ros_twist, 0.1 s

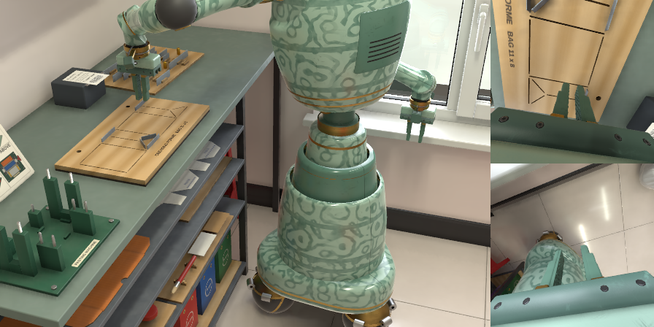R 2 -377 549, 1 1 -100, -87 -50 -1, 30. L 249 518 882, 0 0 -100, 83 55 0, 12. Base. Camera -1242 1246 1652, 69 -50 -52, -59 -80 -2

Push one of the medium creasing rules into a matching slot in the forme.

right_twist: {linear: {x: 0.000, y: 0.000, z: 0.000}, angular: {x: 0.00, y: 0.00, z: 0.00}}
right_gripper: {position: 0.030}
left_twist: {linear: {x: 0.193, y: -0.128, z: -0.001}, angular: {x: 0.00, y: 0.00, z: -0.06}}
left_gripper: {position: 0.012}
cmd_vel: {linear: {x: 0.000, y: 0.000}, angular: {z: 0.00}}
